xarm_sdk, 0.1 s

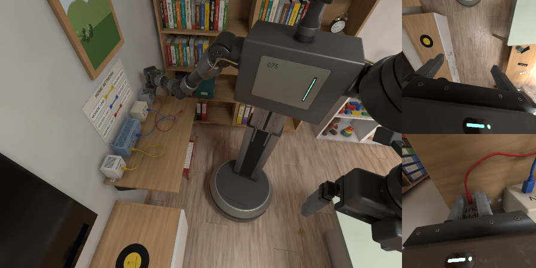R -64 -806 52, 3 -10 -99, 95 30 0, 28. L 590 143 636, 0 0 -100, 0 100 0, 110. Base. Camera 754 -43 969, -56 -26 -79, -42 91 0
right.set_servo_cartesian([-64.3, -806.0, 51.8, -180.0, 5.9, 107.3])
right.set_gripper_position(220)
left.set_servo_cartesian([589.7, 142.7, 635.7, 179.9, -0.1, -180.0])
left.set_gripper_position(850)
base.move(0.0, 0.0, 0.0)

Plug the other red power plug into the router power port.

right.set_servo_cartesian([-65.5, -792.3, 72.5, -180.1, 6.4, 102.3])
left.set_servo_cartesian([589.5, 143.2, 635.7, 180.0, -0.1, -180.0])
